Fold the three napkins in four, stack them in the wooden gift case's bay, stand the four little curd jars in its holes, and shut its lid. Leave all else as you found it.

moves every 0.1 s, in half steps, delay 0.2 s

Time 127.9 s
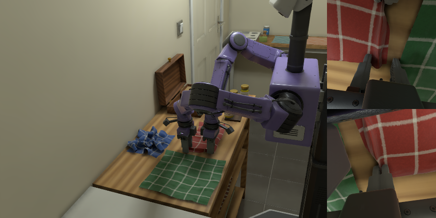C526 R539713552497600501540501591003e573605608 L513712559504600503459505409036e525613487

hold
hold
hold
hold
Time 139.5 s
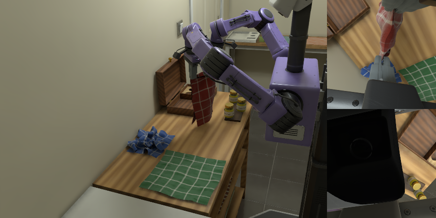C526 R547639612486598511458484589003e618592661 L525639602499599517542516411002e540591510

R482486563507462505500 L502486536508462502500
R481490561507462505500 L500490537508462502500
R478492560506460506500 L500490537509462504500
R477492561506460506500e509542529 L500492537509462504500
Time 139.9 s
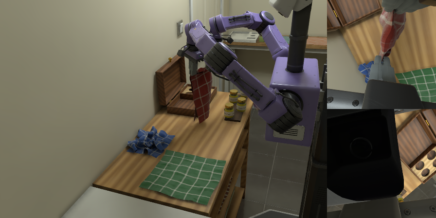C526 R545637620482598511443480580003e620596665 L525637607494598520557520420002e543589513

R475494562506462506500e508544527 L501494538509462504500e521494530
R475496562506462506500 L502494540509462504500
R473498563507462508500 L500498541509462504500
R473498563507462508500 L500498541509462504500
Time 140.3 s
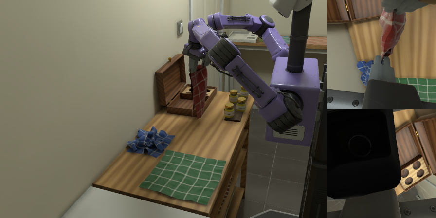C526 R541635631476597509426476563003e623603670 L525636613487596523573525437002e548587519

R472498561507462508500 L500498541510464506500
R472498561507462508500 L502498540510464506500e523502538
R473498558507462508500 L499498539510464506500e523506538
R475498557506464506500 L501498538509464504500e523508538
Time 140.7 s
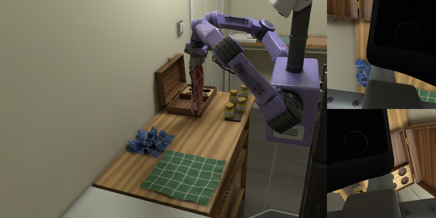C526 R536635641471595507416471546003e624609673 L525635620480595524584529454002e552587525

R476498552506466506500 L501498534508468502500
R480498543505472504500 L500498530508474502500
R486498533505478504500 L500500521506480503500
L500500512504486503500
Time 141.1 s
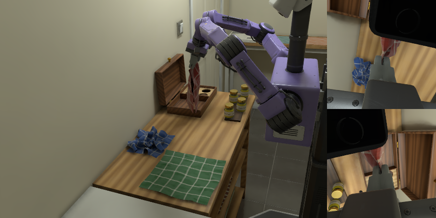C526 R532635650467594503410467528003e625613675 L525635626474593524590533472002e556588530

R496500509
hold
hold
hold
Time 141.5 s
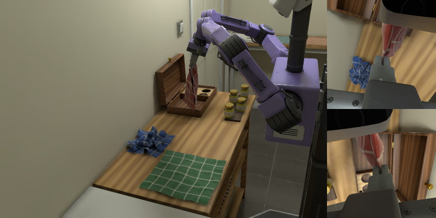C526 R531635653465594502408466520003e625614675 L525635628471593524592534480002e557588532

hold
hold
Le488508500
R500498500 Le476518497
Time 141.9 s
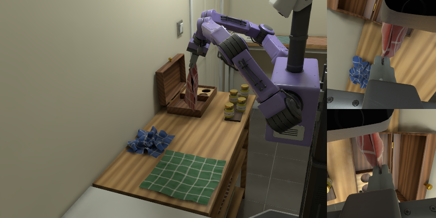C526 R531635653465594502408466520003e625614675 L525635628471593524592534480002e557588532

L500500500e467526498
Le471522498
hold
hold
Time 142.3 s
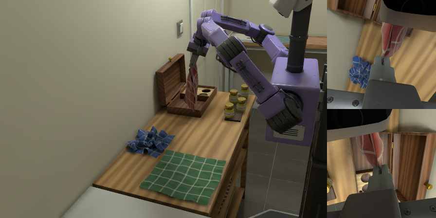C526 R531635653465594502408466520003e625614675 L525635628471593524592534480002e554590532

hold
hold
hold
B500500498
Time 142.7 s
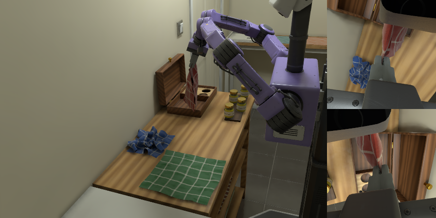C526 R531635653465594502408466520003e625614675 L525635628471593524592534480002e552592532

B500500487
B500500470
R504500503 L504500503 B500500453
B500500447
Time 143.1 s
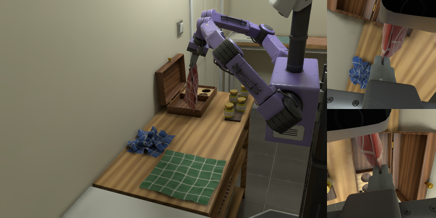C526 R533635655466594503409466522003e630614675 L526635630471593525591534478002e552592535

R505500504 B500500451
B500500466
B500500485
R494500494 L494498494
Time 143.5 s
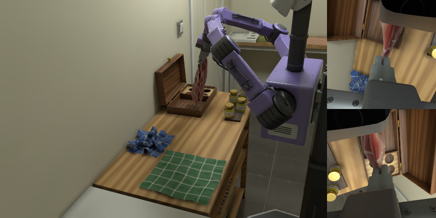C526 R551635669466594508413465535003e648614675 L541635645475593528587534465002e552592546

hold
hold
hold
hold
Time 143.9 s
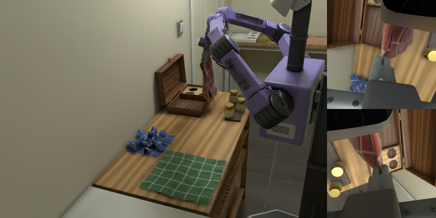C526 R552635670467594509413466536003e648614674 L541635646475593529587534464002e551592546

hold
hold
hold
hold
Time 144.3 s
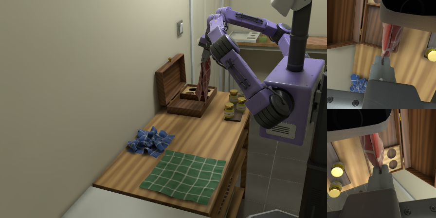C526 R552635670466594508413466536003e648614674 L542635646475593529587534464002e551592546

hold
hold
hold
hold
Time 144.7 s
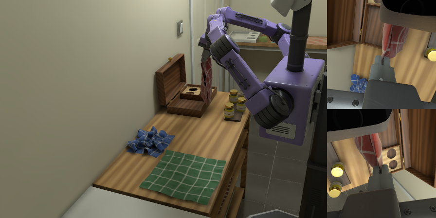C526 R552635670466594508413466536003e648614674 L542635646475593529587534464002e551592546

hold
hold
hold
hold
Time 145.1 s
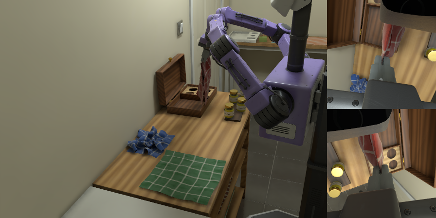C526 R552635670466594508413466536003e648614674 L542635646475593529587534464002e552592546

hold
hold
hold
hold
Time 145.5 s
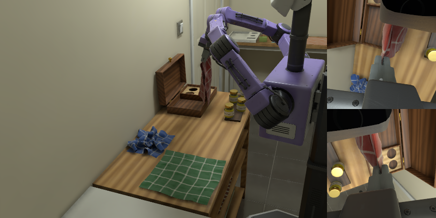C526 R552635670466594508413466536003e648614674 L542635646475593529587534464002e551592546

hold
hold
hold
hold
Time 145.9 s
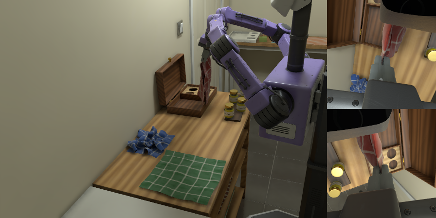C526 R552635670466594508413466536003e648614674 L542635646475593529587534464002e551592546

hold
hold
hold
hold
